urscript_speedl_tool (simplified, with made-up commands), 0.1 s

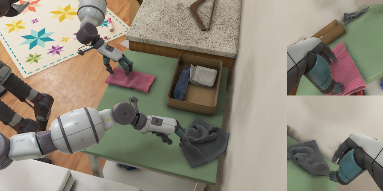R 120 966 591, 43 90 -10, 88 -44 -20, 30, tips 21 33 153, 30 83 155, 6 83 155. L -134 1031 1048, 20 98 -6, -93 21 29, 72, tips 21 -12 153, 30 -103 155, 6 -106 154. Camera 1079, 0 76 65, 100 1 0

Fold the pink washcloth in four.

right: speedl(in_tool([0.000, 0.000, 0.000, 0.00, 0.00, 0.00]), a=5)
right: rq_move(190)
right: set_thumb([0.000, 0.000, 0.000])
right: set_index([0.000, 0.000, 0.000])
right: set_middle([0.000, 0.000, 0.000])
left: speedl(in_tool([0.001, 0.079, 0.009, 0.41, 0.02, 0.03]), a=5)
left: rq_move(117)
left: set_thumb([0.000, 0.000, 0.000])
left: set_index([0.000, 0.000, 0.000])
left: set_middle([0.000, 0.000, 0.000])
